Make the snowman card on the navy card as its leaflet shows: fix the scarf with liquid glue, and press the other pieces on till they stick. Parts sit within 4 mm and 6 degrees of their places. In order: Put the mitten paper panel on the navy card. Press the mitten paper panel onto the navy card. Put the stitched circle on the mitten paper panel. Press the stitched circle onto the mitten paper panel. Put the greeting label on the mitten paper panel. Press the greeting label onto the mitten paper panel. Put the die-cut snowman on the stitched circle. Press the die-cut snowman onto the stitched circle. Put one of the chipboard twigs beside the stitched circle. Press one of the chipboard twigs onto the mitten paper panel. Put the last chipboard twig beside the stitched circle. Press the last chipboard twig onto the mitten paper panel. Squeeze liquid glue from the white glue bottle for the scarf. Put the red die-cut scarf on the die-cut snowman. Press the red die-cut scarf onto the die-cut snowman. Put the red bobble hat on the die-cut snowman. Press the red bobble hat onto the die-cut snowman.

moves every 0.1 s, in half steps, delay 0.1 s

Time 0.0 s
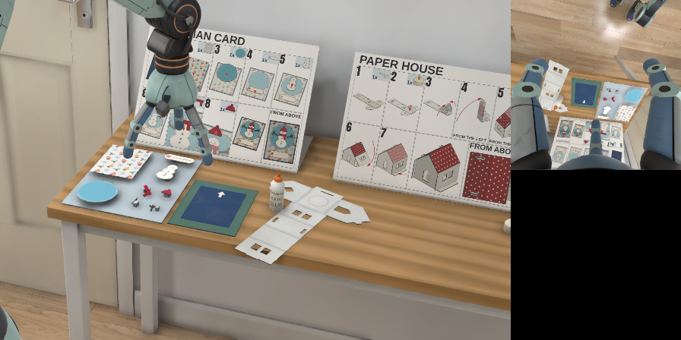C530 R476682591500600500418500557142t500418647i571541647m429541647e420576540

hold
B505501500
B518504500
B533508500
B542510500
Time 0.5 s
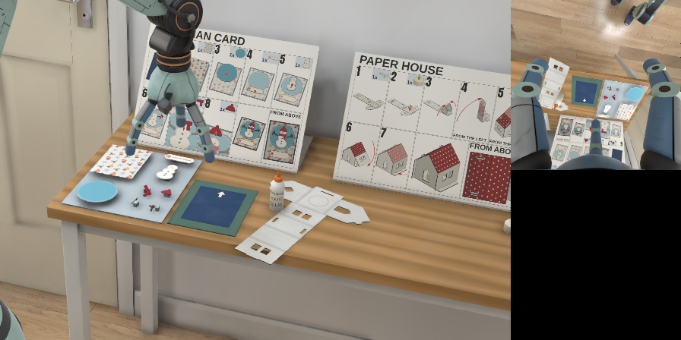C530 R477682594500600500418500557142t500418647i571541647m429541647e421576543

B542510500
B533508500
B517504500
hold
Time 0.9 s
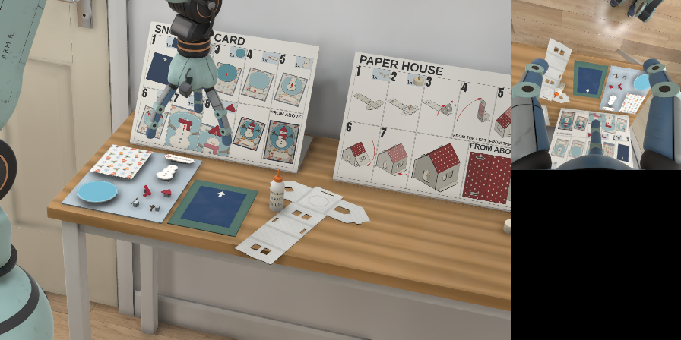C530 R484683612500600499418500557142t500418647i571541647m429541647e428576559

hold
hold
hold
hold
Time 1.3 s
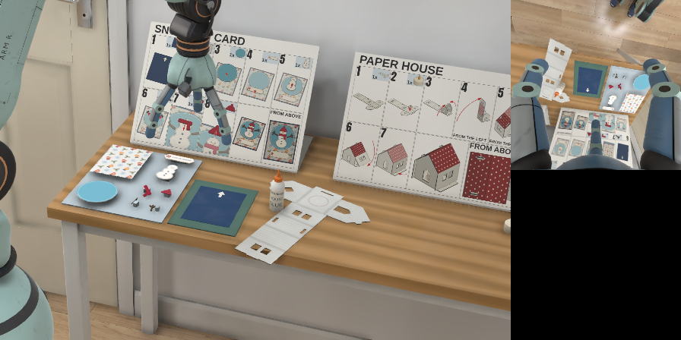C530 R483682610500600500418500557142t500418647i571541647m429541647e428576560

hold
hold
hold
R495504509t500502500i498499500m502499500
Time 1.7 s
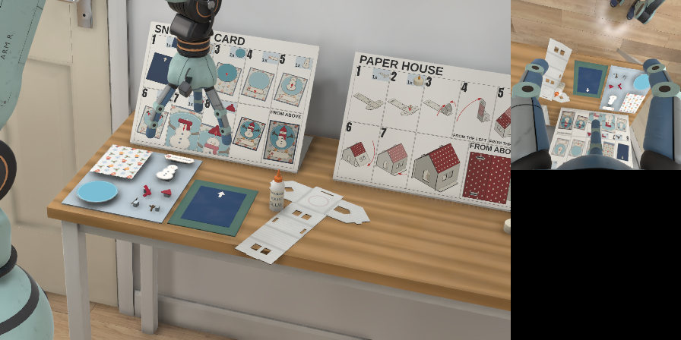C530 R483682611500600500418500557142t500418647i571541647m429541647e428576560

R487510521t500505500i496498500m504498500
R478518535i496498500m504498500
R469526552500502500500t500504500i496498500m504498500
R457536570500504500500t500503500i497498500m503498500
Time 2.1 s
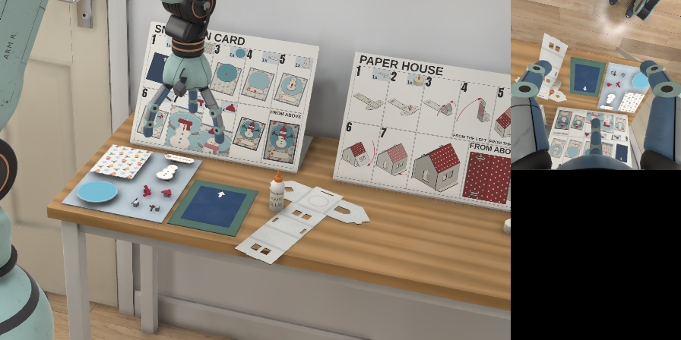C530 R480685616500600499418500557138t500423647i567539647m433538647e429577562

R447544587500506500500t500508502i489494503m511494503
R441546594502506499500t500501500i499499500m501500500
R437550600503506501500t500507502i489494502m511494502
R437550600503506501500t500497499i504502499m496502499
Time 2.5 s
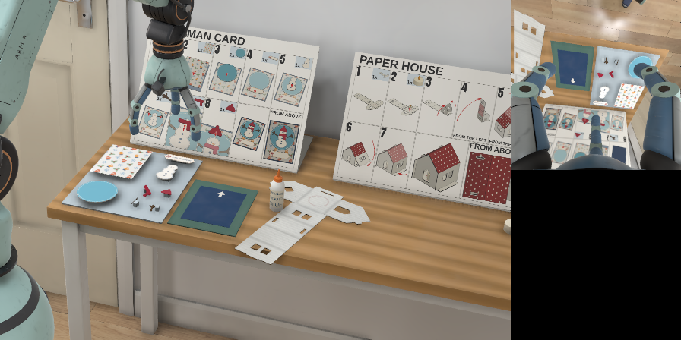C530 R468695636500600499421501561125t500428648i560535648m440535648e430582573

R439550599503506501500t500506501i492495501m508495501
R437550600503506501500t500496498i507504498m493504498
R437550600503506501500m495503498
R436550602502506499500
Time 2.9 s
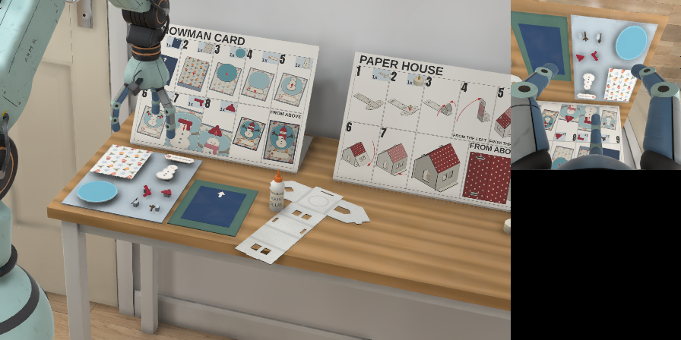C530 R455706658500600499424500564122t500429647i559534648m441534648e429592589

R441552598502504499500
R443562593503504501500
R450574579503506501500
R472580546503506501500
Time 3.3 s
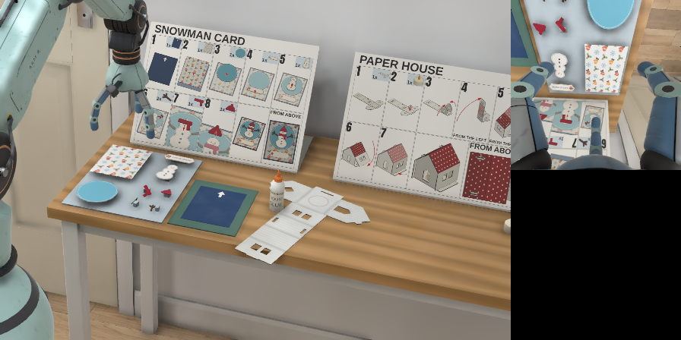C530 R442719678500600499426501567132t500426646i564537647m436537647e426608605

R490582517503506501500
R499570503
R503548501502502499500
R502530499502502499500
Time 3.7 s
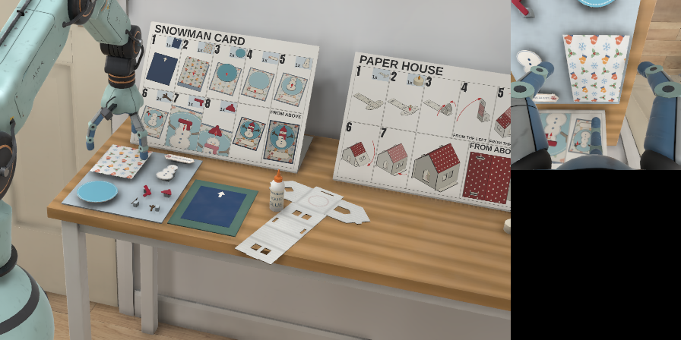C530 R440735683500600499428500570132t500426646i564537647m436537647e425621613

R502516499
hold
R500502500
hold
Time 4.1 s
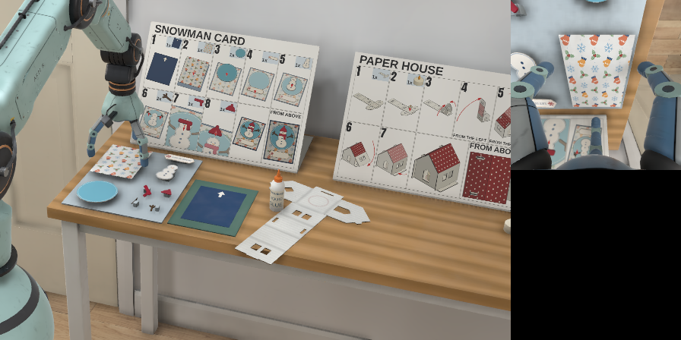C530 R440738683500600500429500570132t500426646i564537647m436537647e425623614

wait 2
R499510498
R497520499
R497524499
R498522501499500498500
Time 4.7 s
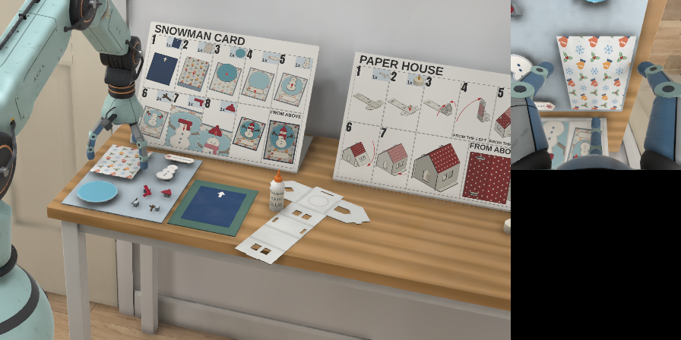C530 R440740682500600500429500570132t500426646i564537647m436537647e425624615

R500516500
R500510500
R500504500
hold
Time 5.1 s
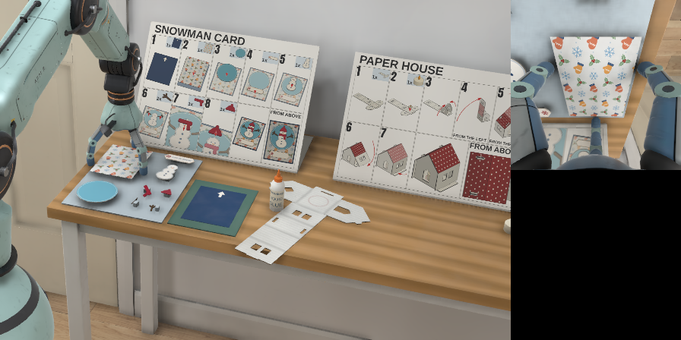C530 R439744682501600500429501570132t500426646i564537647m436537647e425627616

Rt500507500i495497500m504497500
Ri491495500
Ri496498500m504498500
Ri497498500m504498500
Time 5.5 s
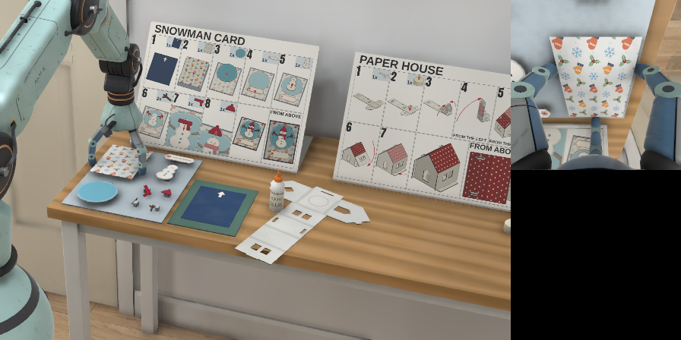C530 R439744682501600500429501570120t500432646i558534647m440535647e425627616

Ri498499500m504498500
Rt500501500
Rt500499500i499499500m501499500
hold
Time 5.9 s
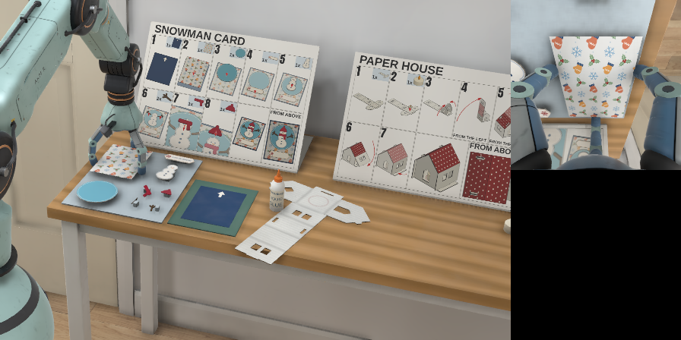C530 R439744682501600500429501570117t500432646i557533647m443533647e425627616

hold
Rt500502500i498499500m502499500
hold
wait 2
R500492500
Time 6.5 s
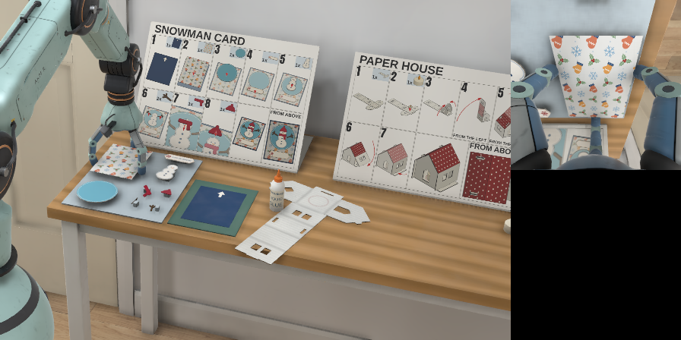C530 R439744682501600500429501570116t500433646i556533647m444532646e425627616

R502482499
R508466494
R522458485
R551468466i498498500
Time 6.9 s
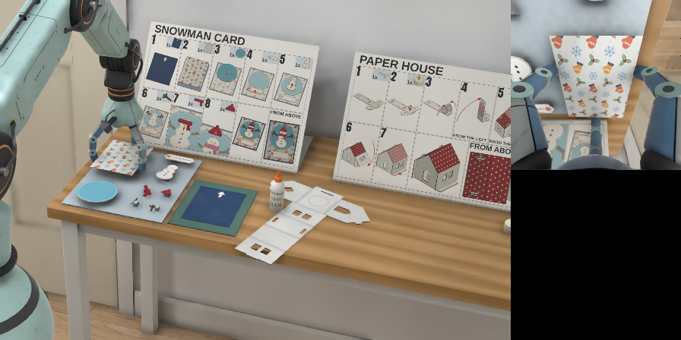C530 R440740682501600500429501570116t500433646i556533647m444532646e425624615

R579486446
R597498436
R604502431i499499500
R605504430
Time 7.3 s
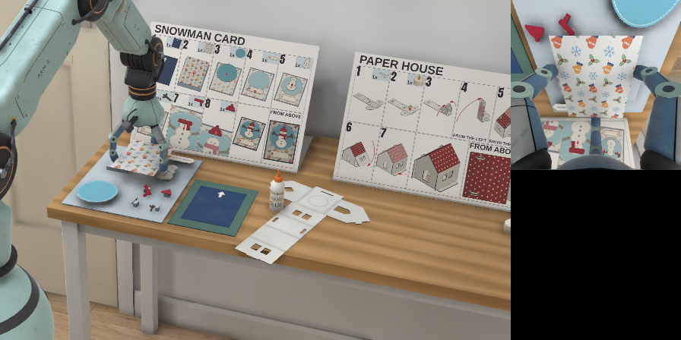C530 R455736671500600500429500570115t500433646i556532646m444532646e433617608

R604504431
R605504429
R602502432
R590506439
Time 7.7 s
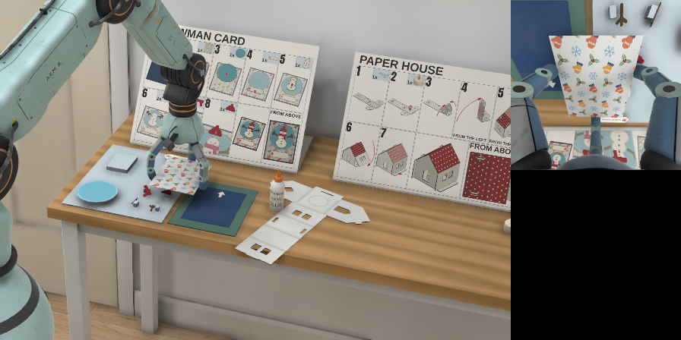C530 R478737656500600500429500570115t500433646i556532646m444532646e445615601

R573510451
R547518468500500500500
R527526482
R510522494
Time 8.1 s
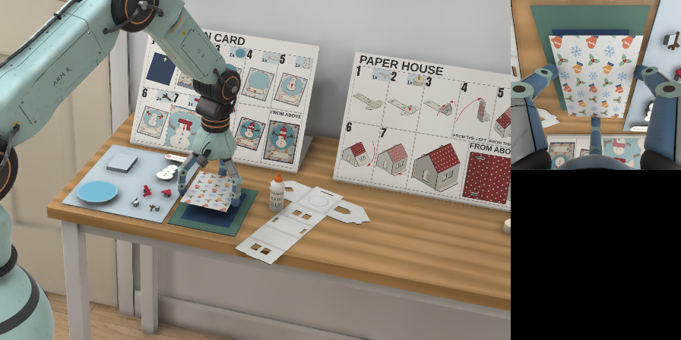C530 R494739644500600500429500570115t500433646i556532646m444532646e454616596

R502512499
R500506500
hold
hold
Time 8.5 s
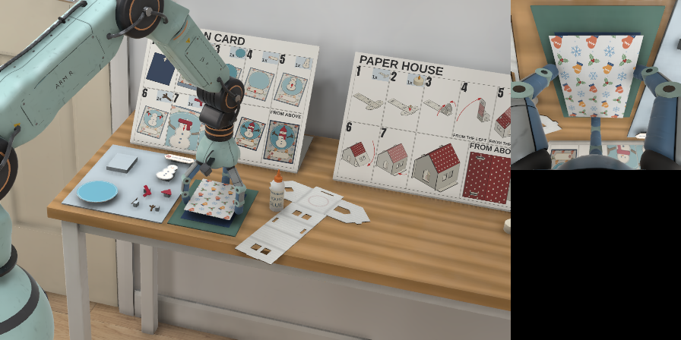C530 R496742643500600500429500570115t500433646i556532646m444532646e455618596

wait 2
R497506503
R495512504
R497512503
hold
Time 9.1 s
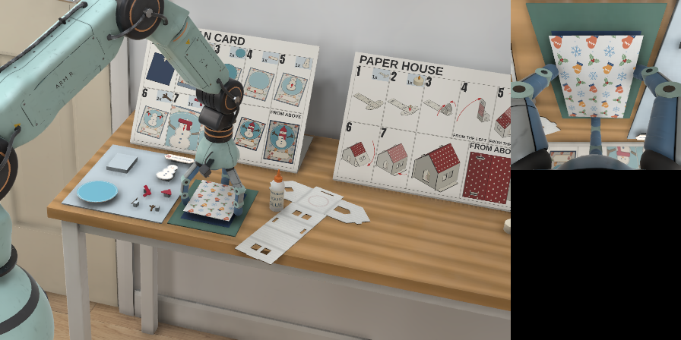C530 R495744644500600500429500570115t500433646i556532646m444532646e455619597

R500502500t500501500i499500500m501500500
Rt500499500i501501500m499501500
Rt500496500i503502500m497502500
Rt500495500i504502500m496502500
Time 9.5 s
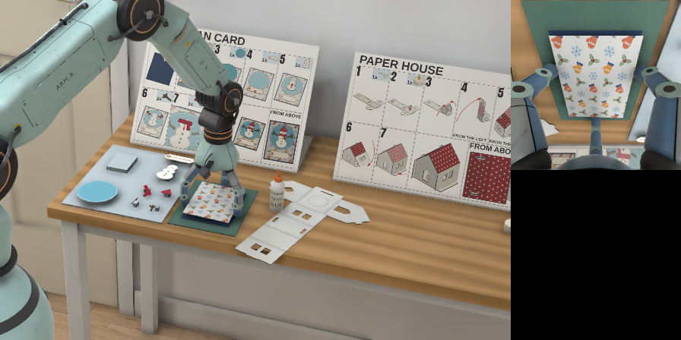C530 R495744644500600500429500570117t500432646i557533646m443533646e455620597

Rt500497500
hold
Ri502501500m498501500
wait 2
Rt500501500
R500498500
R500496500t500501500m501500500
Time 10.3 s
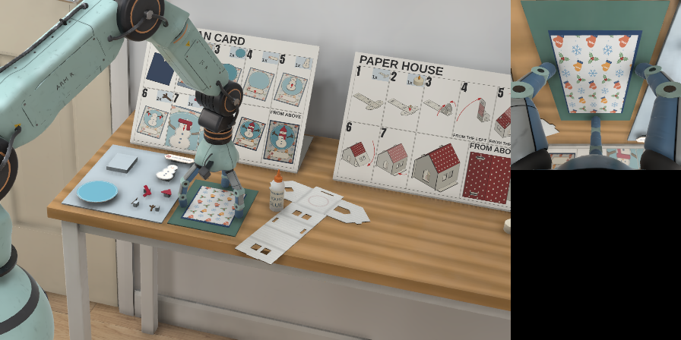C530 R495744644500600500429500570126t500429646i561535646m439535647e455620597

R500496500i499500500
R500494500
R500494500
R500496500
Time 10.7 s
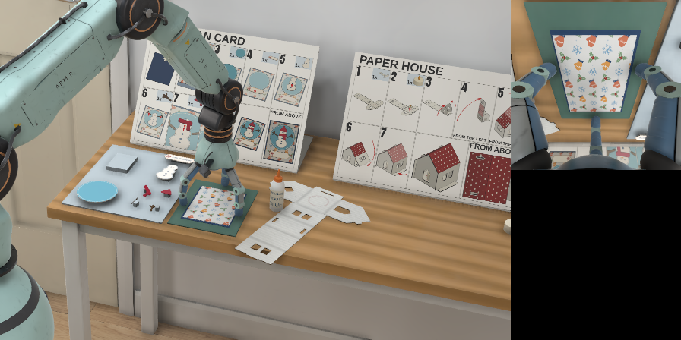C530 R495743644500600500429500570125t500429646i561535646m440535647e455619597

R500498500
hold
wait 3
R499500498t500512500i489493500m510494500
hold
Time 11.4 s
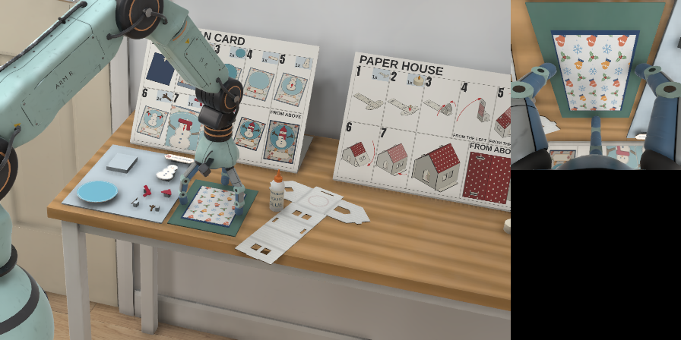C530 R495743644500600500429500570125t500429646i560535646m440535647e455619597

R501500497t500510500i490493500m510494500
R500500496t500506500i491494500m510494500
Ri495497500m504497500
R499500498t500505500i495498500m504497500
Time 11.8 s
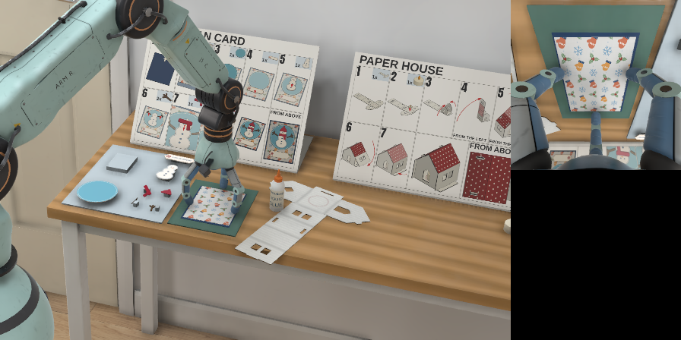C530 R495743643500600500429500570097t500442646i548528646m451528647e455618597

R498500496t500507500m503498500
R500500496t500497500i497499500
Rt500501500i499499500
R499500498t500502500i498499500
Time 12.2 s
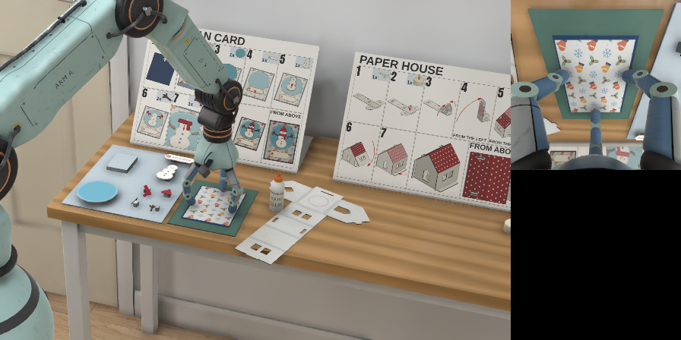C530 R495743643500600500429500570087t500447646i544526646m456525647e455618596

R498500496t500504500i499499500m501500500
Rt500501500m502499500
R499504498t500502500i501500500m501500500
R500508500m499500500
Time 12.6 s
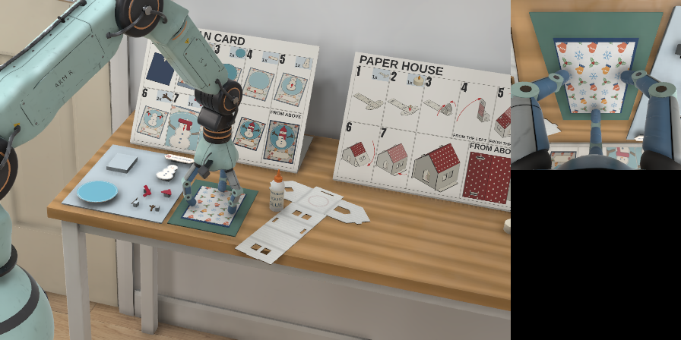C530 R495743642500600500429500570084t500448646i543525646m457525647e455618596

R500510500m499500500
R499508498
R499508498
R499510498
